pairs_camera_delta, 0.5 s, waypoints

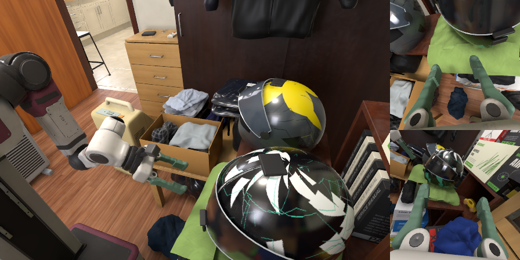R -100 349 160, 68 -47 56, 67 11 -73, 100. L -38 126 583, 86 40 33, -2 67 -75, 62. Camera 577, -8 -78 -62

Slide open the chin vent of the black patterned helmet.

R: position x=+0 y=+0 z=+0 rotation rx=+0.0 ry=+0.0 rz=+0.0 | L: position x=+2 y=+42 z=-64 rotation rx=-3.4 ry=-10.5 rz=+12.2
